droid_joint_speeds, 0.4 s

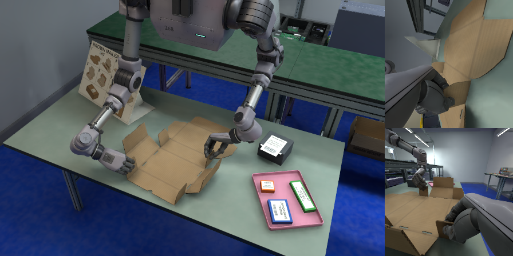R joints 8 4 68 56 -102 -72, 294 -147 62, -56 25 -79, 19 97 17, 0, tips 15 40 123, 21 51 124, 5 53 125, -11 54 121, -30 55 109. L joints -49 4 112 63 -60 -156, 103 131 57, 59 -25 -77, 39 92 0, 0, tips 15 -41 123, 21 -55 126, 5 -51 124, -11 -47 122, -29 -49 109. Torso joints 657. Base. Camera 1083 508 1112, -69 -33 -65, -44 90 1

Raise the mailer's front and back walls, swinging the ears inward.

[-0.41, -0.02, 0.71, -0.09, 0.11, -0.56, 1.00, 0.000, 0.000, 0.000, 0.000, 0.000, 0.000, 0.000, 0.000, 0.000, -0.001, 0.002, 0.000, 0.000, 0.000, 0.000, 0.08, -0.06, 0.07, -0.25, -0.24, 0.39, 0.99, 0.000, 0.000, 0.000, 0.000, 0.000, 0.000, 0.000, 0.000, 0.000, 0.000, 0.000, 0.000, 0.000, 0.000, 0.000, 0.000, 0.000, 0.000, 0.000]
